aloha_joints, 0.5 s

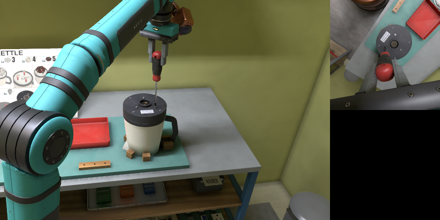R joints 61 4 70 0 106 1, 351 -532 395, 0 0 -100, 89 46 0, 31. Base. Camera -412 10 811, 67 -51 -54, -57 -82 7
[1.070, 0.072, 1.225, -0.003, 1.842, 0.017, 0.28, 0.000, 0.000, 0.000]

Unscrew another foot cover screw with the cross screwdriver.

[1.074, 0.074, 1.225, -0.001, 1.840, -1.200, 0.20, 0.000, 0.000, 0.000]
